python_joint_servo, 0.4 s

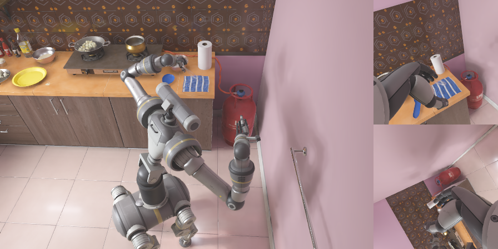R joints 61 52 35 131 -70 84 -16, 485 -257 447, 38 82 43, 51 20 -84, 49, tips 13 9 104, 18 70 105, 3 70 105, -10 70 102, -22 69 93. L joints 74 100 -7 132 -107 92 -88, 523 402 359, 45 -9 -89, -58 -79 -21, 53, tips 13 -7 105, 18 -72 105, 3 -72 105, -10 -73 102, -23 -74 92. Torso joints 153. Camera -199 -991 1421, 32 62 -71, 87 -49 -4
right.servo_j([1.062, 0.910, 0.607, 2.292, -1.227, 1.465, -0.271])
right.gripper.move(0.049)
right.move_thumb(0.013, 0.009, 0.104)
right.move_index(0.018, 0.070, 0.105)
right.move_middle(0.003, 0.070, 0.105)
right.move_ring(-0.010, 0.070, 0.102)
right.move_little(-0.022, 0.069, 0.093)
left.servo_j([1.289, 1.737, -0.116, 2.301, -1.873, 1.610, -1.539])
left.gripper.move(0.053)
left.move_thumb(0.013, -0.007, 0.105)
left.move_index(0.018, -0.072, 0.105)
left.move_middle(0.003, -0.072, 0.105)
left.move_ring(-0.010, -0.073, 0.102)
left.move_little(-0.023, -0.074, 0.092)
torso.move(0.153)

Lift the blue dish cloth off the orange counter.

right.servo_j([0.992, 0.802, 0.591, 2.267, -1.157, 1.410, -0.152])
right.move_index(0.018, 0.071, 0.105)
right.move_ring(-0.010, 0.071, 0.102)
right.move_little(-0.023, 0.072, 0.091)
left.servo_j([1.421, 1.912, -0.529, 2.297, -1.949, 1.306, -1.743])
left.move_thumb(0.013, -0.006, 0.104)
